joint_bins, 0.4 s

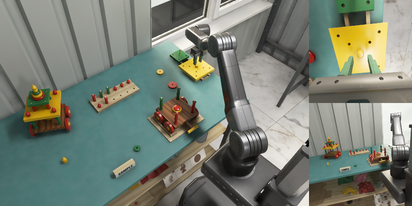R joints 26 64 43 0 74 -23, 656 -367 83, -1 0 -100, -6 -100 0, 38. Torso joints 446. Base. Camera -104 663 1131, 49 -43 -76, -66 -75 0

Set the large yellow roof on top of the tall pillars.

128 130 126 128 128 128 88 128 128 128 128
